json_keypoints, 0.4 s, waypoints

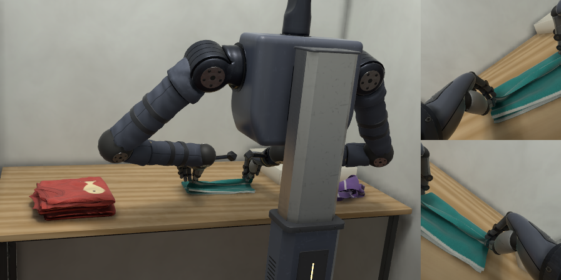R 460 -85 45, 38 8 -92, 92 6 39, 0, tips 14 37 125, 20 51 126, 4 51 126, -12 47 121, -27 49 109. L 453 117 44, 39 -6 -92, -92 0 -39, 0, tips 16 -43 122, 21 -57 125, 4 -55 124, -12 -51 121, -27 -54 109. Base. Camera -1134 630 610, 91 -32 -24, -32 -95 7
{"right": {"points": [414.6, -94.7, 155.8, 451.0, -85.7, 41.4, 469.4, -84.5, 49.1], "thumb": [14.5, 36.7, 125.2], "index": [20.3, 51.1, 125.8], "middle": [3.6, 51.4, 125.9], "ring": [-12.2, 47.1, 121.1], "little": [-27.1, 48.9, 109.0]}, "left": {"points": [406.8, 123.3, 154.6, 443.9, 116.6, 40.3, 462.4, 116.6, 48.0], "thumb": [15.7, -42.6, 122.3], "index": [21.2, -56.6, 125.3], "middle": [4.0, -54.8, 124.4], "ring": [-12.5, -50.9, 121.4], "little": [-27.5, -53.7, 109.0]}, "base": [0.0, 0.0, 0.000]}

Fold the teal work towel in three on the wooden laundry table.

{"right": {"points": [394.6, -95.1, 141.5, 438.7, -85.8, 29.8, 456.5, -84.6, 38.8], "thumb": [16.8, 54.2, 119.3], "index": [20.3, 43.0, 122.9], "middle": [4.1, 48.1, 124.0], "ring": [-12.2, 47.5, 121.1], "little": [-27.5, 49.8, 109.0]}, "left": {"points": [386.8, 122.7, 139.4, 431.7, 116.6, 27.8, 449.6, 116.5, 36.8], "thumb": [16.3, -48.6, 120.0], "index": [20.4, -51.3, 123.4], "middle": [4.1, -52.9, 123.5], "ring": [-12.5, -50.8, 121.4], "little": [-27.4, -53.7, 109.0]}, "base": [-0.1, 0.0, 0.000]}
